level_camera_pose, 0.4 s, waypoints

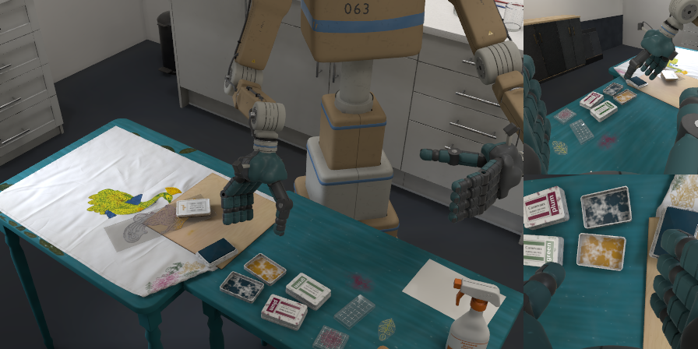R -21 1016 1168, -11 89 -45, -78 20 59, 108, tips 0 -68 180, 43 65 183, 14 65 183, -14 65 183, -43 65 183. L 414 842 1113, -99 9 -14, -14 2 99, 156, tips 0 97 180, 43 -93 183, 14 -93 183, -14 -93 183, -43 -93 183. Camera 1147, -1 60 80, 100 1 0
R495754542489589455422520559108t500500500i500500500m500500500r500500500l500500500 L604711528401509486486502599156t500500500i500500500m500500500r500500500l500500500

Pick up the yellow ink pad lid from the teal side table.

R500762535495593462425522562109t500499500i500501500m500501500r500501500l500501500
